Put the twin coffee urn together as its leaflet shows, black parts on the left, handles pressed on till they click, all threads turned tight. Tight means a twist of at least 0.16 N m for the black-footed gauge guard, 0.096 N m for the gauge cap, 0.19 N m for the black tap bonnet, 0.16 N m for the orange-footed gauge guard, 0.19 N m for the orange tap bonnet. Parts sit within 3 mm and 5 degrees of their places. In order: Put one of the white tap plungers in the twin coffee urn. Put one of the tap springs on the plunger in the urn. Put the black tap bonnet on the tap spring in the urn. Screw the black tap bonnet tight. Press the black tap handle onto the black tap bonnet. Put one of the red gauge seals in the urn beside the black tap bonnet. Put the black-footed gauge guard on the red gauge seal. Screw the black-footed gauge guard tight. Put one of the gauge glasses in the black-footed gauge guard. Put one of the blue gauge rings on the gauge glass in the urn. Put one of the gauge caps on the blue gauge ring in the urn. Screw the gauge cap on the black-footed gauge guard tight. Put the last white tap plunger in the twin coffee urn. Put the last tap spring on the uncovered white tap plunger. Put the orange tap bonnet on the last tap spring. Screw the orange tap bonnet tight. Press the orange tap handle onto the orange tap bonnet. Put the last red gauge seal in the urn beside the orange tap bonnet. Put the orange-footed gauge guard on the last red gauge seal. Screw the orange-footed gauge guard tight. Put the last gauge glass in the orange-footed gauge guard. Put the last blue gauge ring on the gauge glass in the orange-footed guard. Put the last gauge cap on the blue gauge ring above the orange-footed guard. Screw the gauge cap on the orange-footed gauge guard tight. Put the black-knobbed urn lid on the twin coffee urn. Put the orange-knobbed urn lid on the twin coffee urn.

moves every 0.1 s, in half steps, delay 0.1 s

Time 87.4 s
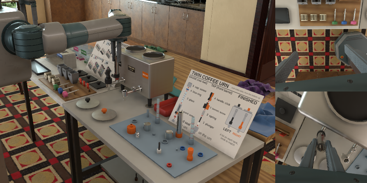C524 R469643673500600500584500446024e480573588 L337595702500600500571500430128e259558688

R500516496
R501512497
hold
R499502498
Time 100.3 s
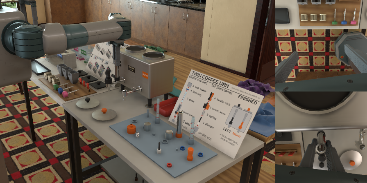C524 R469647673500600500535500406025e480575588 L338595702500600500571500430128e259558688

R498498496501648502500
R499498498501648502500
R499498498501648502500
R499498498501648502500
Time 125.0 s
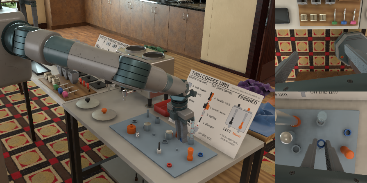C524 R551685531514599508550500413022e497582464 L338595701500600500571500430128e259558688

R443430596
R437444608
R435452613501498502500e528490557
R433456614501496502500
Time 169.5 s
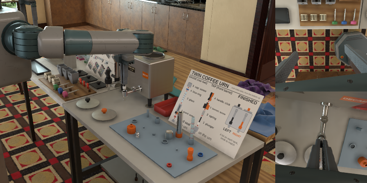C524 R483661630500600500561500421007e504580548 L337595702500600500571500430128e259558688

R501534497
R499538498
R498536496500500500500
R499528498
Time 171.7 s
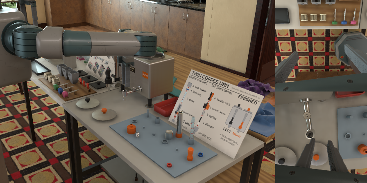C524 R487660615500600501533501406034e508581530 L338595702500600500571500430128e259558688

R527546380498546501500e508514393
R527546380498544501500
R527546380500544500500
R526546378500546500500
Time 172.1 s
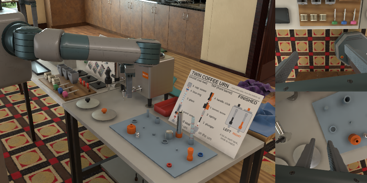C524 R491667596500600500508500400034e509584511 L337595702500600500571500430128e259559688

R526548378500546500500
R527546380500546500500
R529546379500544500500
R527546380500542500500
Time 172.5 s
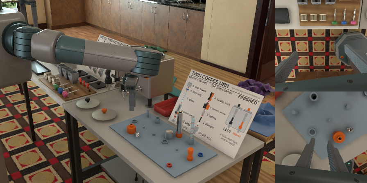C524 R496676576500600501481501402034e506586492 L338595701500600500571500430128e259559688

R527548385500540500500
R523552401498540501500
R517550422498538501500
R511536451500528500500
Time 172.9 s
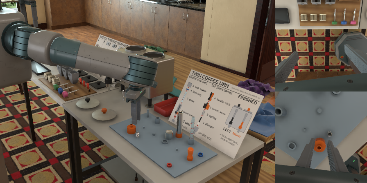C524 R500683560500600501461501408034e503587479 L338595701500600500571500430128e259559688

hold
hold
hold
hold
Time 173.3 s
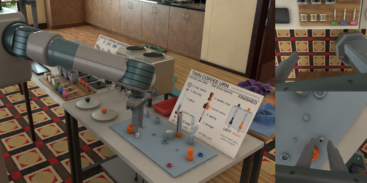C524 R502688554500600501450500414034e501588474 L338595701500600500571500430128e260559688

hold
hold
R498498501
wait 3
R496518502e505504515
R494538501
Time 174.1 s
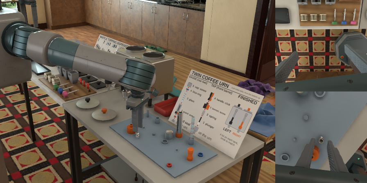C524 R501688554500600501450500414034e501588475 L338595702500600500571500430128e260559688

R494546501
R497540499
R497526499
hold
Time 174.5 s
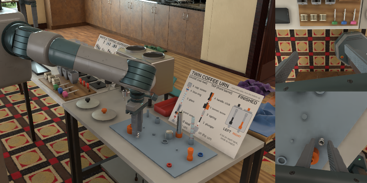C524 R501695554500600500450500413034e502591477 L338595702500600500571500430128e260558688

R499504498499500498500
hold
hold
R499498498500500500466
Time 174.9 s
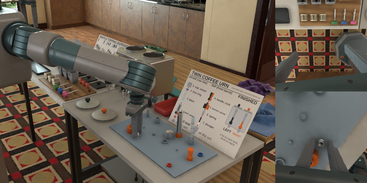C524 R501696554500600500450500413034e502591478 L338595701500600500571500430128e260558688

hold
hold
hold
R500492500
R500468500
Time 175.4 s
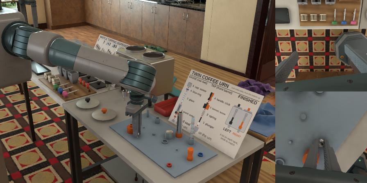C524 R501696554500600500450500413015e502591478 L338595701500600500571500430128e260558688

R498442501500496500500
R495434509500484500500
R491440524500468500500
R487446550498458501500
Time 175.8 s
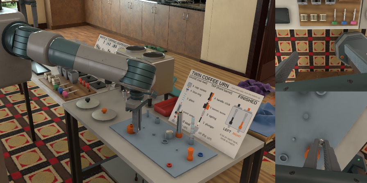C524 R500688555500600500454500411015e502588476 L338595701500600500571500430128e260558688

R482446576498454501500e525490570
R475444599498454501500e531488596
R473444614500456500500e530488609
R469446620500458500500e527486622
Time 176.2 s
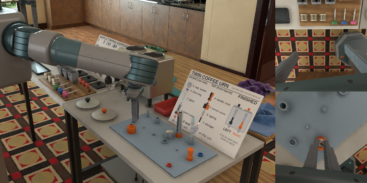C524 R498679568500600500479500402015e506586490 L338595702500600500571500430128e260559688

R468448622500460500500e521490624
R470450622502458499500e515488620
R469452620502456499500
R471452621502456499500
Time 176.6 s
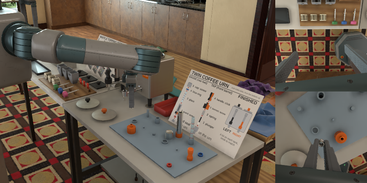C524 R493671586500600499500499400015e509584505 L338595702500600500571500430128e260559688

R471452621500456500500
R470452623500458500500
R469454624502460499500
R469458620502460499500
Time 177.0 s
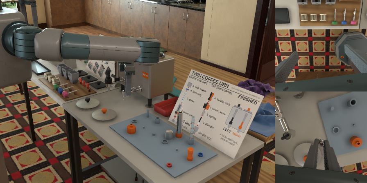C524 R488664607500600499525499403015e509582526 L338595702500600500571500430128e259559688

R473466609502456499500
R479478584502454499500
R484490558502454499500
R492498530502468499500
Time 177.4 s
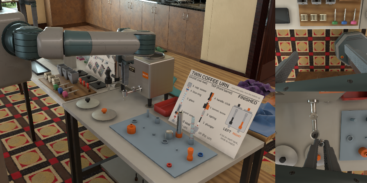C524 R484658626500600499548499412015e505580544 L337595702500600500571500430128e259559688

hold
R501500502501494502500
hold
R499498498
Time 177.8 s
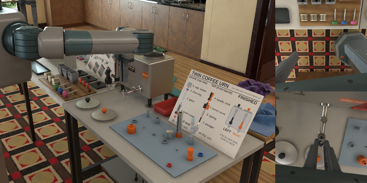C524 R483658630500600500560500420015e504580548 L338595702500600500571500430128e259559688

R499498498500500500500
R498502496
R499508494
R499516494e499504503
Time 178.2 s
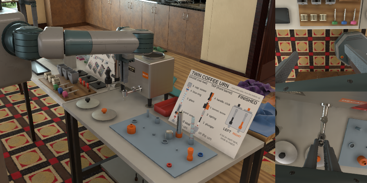C524 R483658630500600500560500420015e504580548 L337595702500600500571500430128e259559688

R500522496
R501526497
R501534497
R501538497502498499500
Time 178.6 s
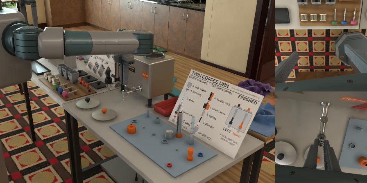C524 R483662630500600500560500420015e504582548 L337595702500600500571500430128e259559688

R498542496
R498538496
R498530496
R501518497
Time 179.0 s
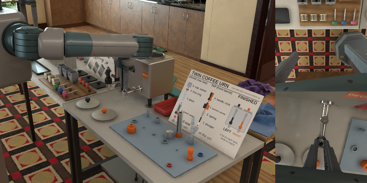C524 R483668630500600500561500421015e504585548 L337595702500600500571500430128e259559688

hold
R501504497
hold
hold
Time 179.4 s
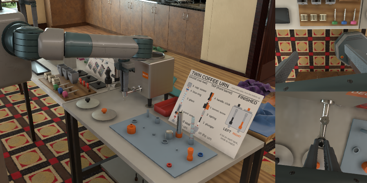C524 R483671630500600500561500421015e503586548 L337595702500600500571500430128e259559688

hold
R499498498500500500513
hold
hold
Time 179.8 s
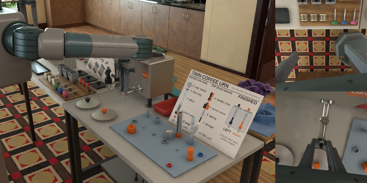C524 R483671630500600500561500421028e503586548 L337595702500600500571500430128e259559688

hold
R501492497
R501468497
R501438493500500500533
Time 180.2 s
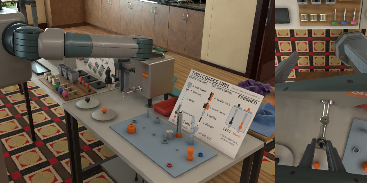C524 R483670630500600500561500421028e503585548 L337595702500600500571500430128e259559688

R503414477500494500500
R506410451500488500500
R512444415500486500500
R519486388500486500500
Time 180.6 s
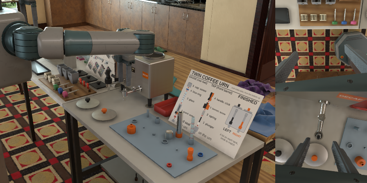C524 R484657623500600501565500424061e506578541 L337595702500600500571500430128e259559688

R521524372498488501500
R522544369498488501500e515516383
R519554368498488501500e509518384
R520556370500488500500e503520380
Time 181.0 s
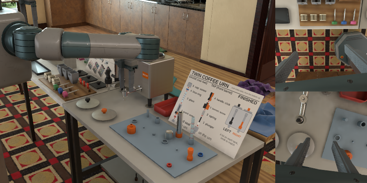C524 R487661605500600500570500428061e509580526 L338595701500600500571500430128e259559688

R520558370500490500500e497520378
R520560370500490500500e491520379
R521562372498490501500e486518383
R521562376498490501500e482516392
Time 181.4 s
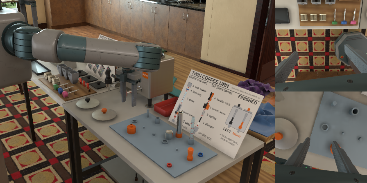C524 R491671584500600501574500433061e509583505 L337595702500600500571500430128e259559688

R516562391498488501500
R513556413500488500500
R507538444500490500500
hold
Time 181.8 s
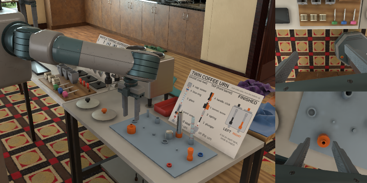C524 R494682566500600500579500438061e505586486 L338595701500600500571500430128e259559688

hold
hold
R499500498
hold
hold
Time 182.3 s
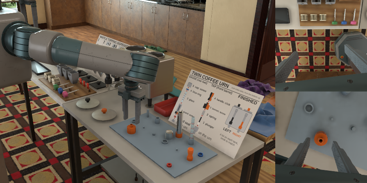C524 R494683564500600500579500439061e505586485 L338595702500600500571500430128e260559688

R499522498
R497546499
R497560499
R497558499
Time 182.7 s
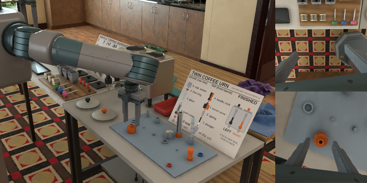C524 R494687565500600500579500439061e505587486 L338595701500600500571500430128e260559688

R499548498
R499538498502500499500
R499524498
hold
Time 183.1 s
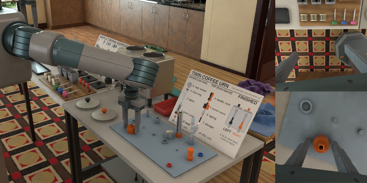C524 R494696565500600500579500439061e505592488 L338595702500600500571500430128e260559688

hold
hold
R499498498500500500460
R499498498500500500460
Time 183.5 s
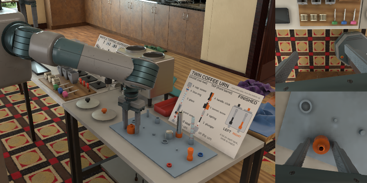C524 R494697565500600500579500439061e505592488 L338595702500600500571500430128e260559688

R499498498500500500460
R499498498500500500490
R499494498500500500490
R499466498500500500490
R500434500
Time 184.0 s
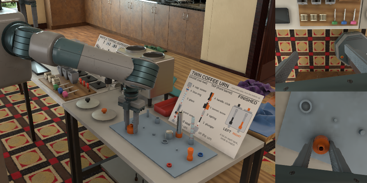C524 R494695565500600500579500439041e505592488 L338595702500600500571500430128e260559688

R499398507500498500500e504456489
R496380520500494500500e507450501
R490386551500490500500e515454537
R484406582500486500500
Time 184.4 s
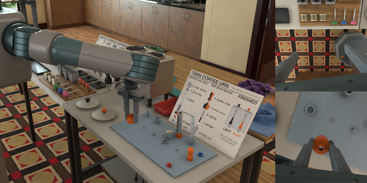C524 R493678568500600501581500441041e506584487 L338595701500600500571500430128e260559688

R480428610498486501500
R478444626498486501500
R477454633500486500500
R475458634502486499500
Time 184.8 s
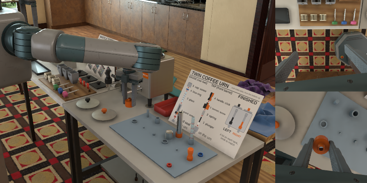C524 R490667588500600500585500448041e509581507 L338595702500600500571500430128e260558688

R476456636502486499500e500486636
R475458634502488499500e493482635
R476458636502488499500e486480634
R477462633502488499500e479482633
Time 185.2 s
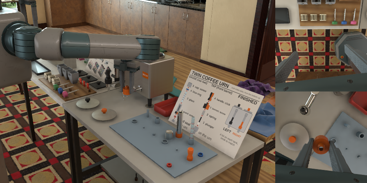C524 R487661608500600500589500454041e509580524 L338595702500600500571500430128e259559688

R479476617502488499500
R483490598502488499500
R489496562
hold
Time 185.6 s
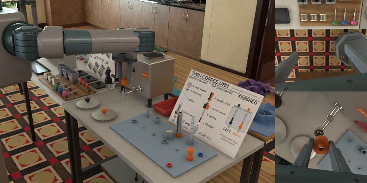C524 R483658629500600500592500461041e505578547 L337596702500600500571500430128e259559688

hold
hold
hold
hold
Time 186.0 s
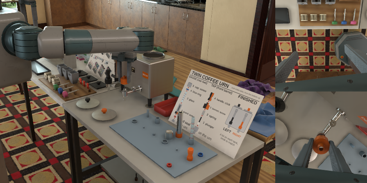C524 R483658630500600501592500461041e504578548 L338595701500600500571500430128e259558688

hold
hold
R502498495
hold
hold
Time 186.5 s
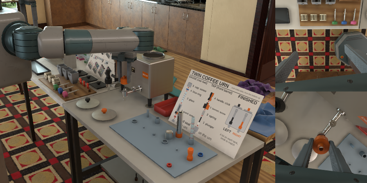C524 R483658630500600500592500461041e504578547 L337595702500600500571500430128e259559688

hold
hold
R499508498500498500500
R497518499
R497526499
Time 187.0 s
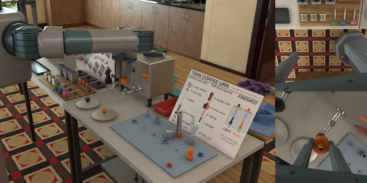C524 R483658630500600501592500461041e504578547 L337595702500600500571500430128e259559688

R497532499
R498542496
R498548496
R500544496503500501500
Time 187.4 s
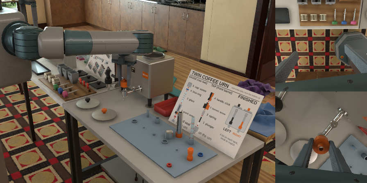C524 R483663630500600500592500462041e504581548 L337595702500600500571500430128e259559688

R499534498
hold
hold
hold
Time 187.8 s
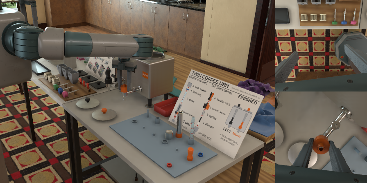C524 R483670630500600501592500462041e504585548 L338595702500600500571500430128e259558688

R499500498500548500500
R499500498500596500500
R499500498500630500500
R499500498500642500500
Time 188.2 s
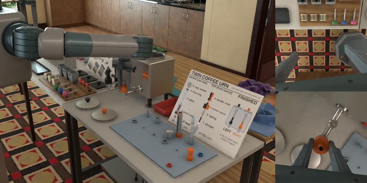C524 R483670630500600501576500435041e503586548 L337595702500600500571500430128e259559688

R499500498500646500500e497512503
R499500498501648502500
R499500498501648502500
R499500498501648502500
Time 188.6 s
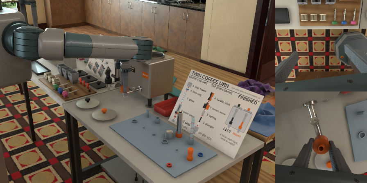C524 R483670630501600500502500400041e503588548 L337595702500600500571500430128e259559688

R499500498501648502500e497512503
R499500498501648502500
R499500498501648502500
R499500498501648502500
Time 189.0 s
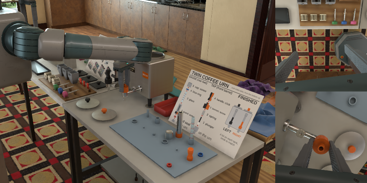C524 R483670630501600500426500433041e503590548 L337595702500600500571500430128e259559688

R501500497501648502500
R501500497501648502500
R501500497501648502500
R501500497501648502500e497514499
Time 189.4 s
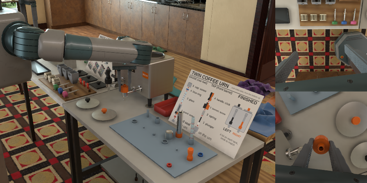C524 R483670630500600499401500512041e502593548 L337595702500600500571500430128e259559688

R501500497501648502500
R501500497501648502500
R501500497501648502500
R501500497501648502500
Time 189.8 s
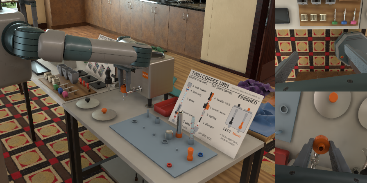C524 R483670630499600499444500583041e502595547 L337595702500600500571500430128e259558688

R501500497501646502500
R501500497500646500500
R501500497500642500500e497516497
R501500497500606500500
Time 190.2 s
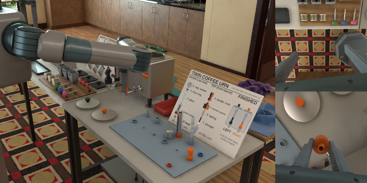C524 R483670630499600500515500599041e502598546 L337595702500600500571500430128e259558688

R501500497500554500511
R499500498500480500500
R499500498502418499500
R497498499502376499500
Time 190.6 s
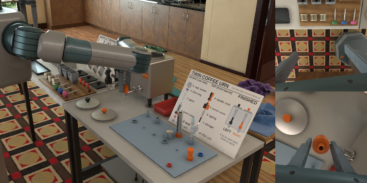C524 R483671630499600500547500588052e502599546 L338595702500600500571500430128e259558688

R498496496502360499500
R498496496500354500500
R499498498500354500500
R499498498500352500500
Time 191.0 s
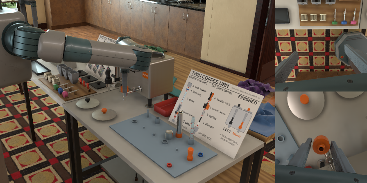C524 R483671630499600500470500595052e502596547 L337595702500600500571500430128e259558688

R501500497500352500500
R501498497502352499500
R501498497503352501500e502480505
R498498496501352502500
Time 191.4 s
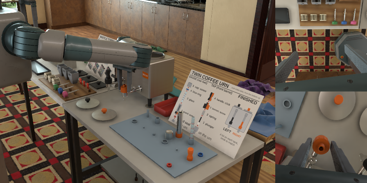C524 R483671630500600499413500549052e502594548 L337595702500600500571500430128e259558688

R498498496500352500500
R501498497500352500500
R501498497502352499500
R501498497500354500500
